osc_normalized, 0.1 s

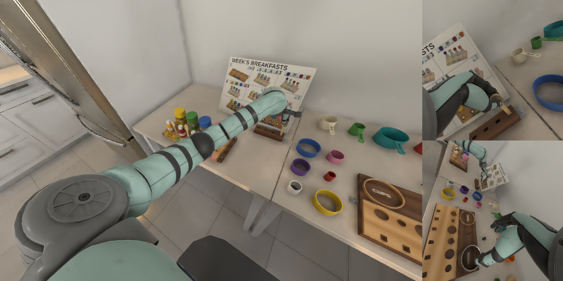R 506 -504 1091, 0 0 -100, 68 74 0, 64, tips 12 1 105, 18 78 105, 4 78 105. L 702 58 904, 7 -26 -96, -100 -1 -7, 1, tips 13 -32 105, 18 -46 106, 3 -45 106. Base. Head 33 40. Camera 146 44 1339, 53 42 -74, 54 -84 -9

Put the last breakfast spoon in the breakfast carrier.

[0.000, 0.000, 0.000, 0.000, 0.000, 0.000, -0.59, 0.000, 0.000, 0.000, 0.000, 0.000, 0.000, 0.000, 0.000, 0.000, -0.002, 0.001, 0.013, 0.000, 0.000, -0.007, 1.00, 0.000, 0.000, 0.000, 0.000, 0.000, 0.000, 0.000, 0.000, 0.000, 0.000, 0.000, 0.000, 0.000, 0.000]
